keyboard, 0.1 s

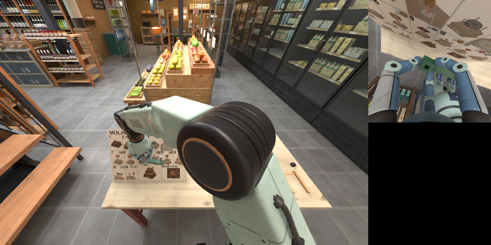R -188 515 325, -1 100 0, 99 1 -13, 29, tips 0 -26 147, 18 10 148, -17 10 148. Base. Head 0 41. Camera 717, 0 66 75, 100 0 0

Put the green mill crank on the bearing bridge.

> d15 r15 w10 x15 thumb 0 1 -1 index -2 -1 -1 middle 2 -2 -1
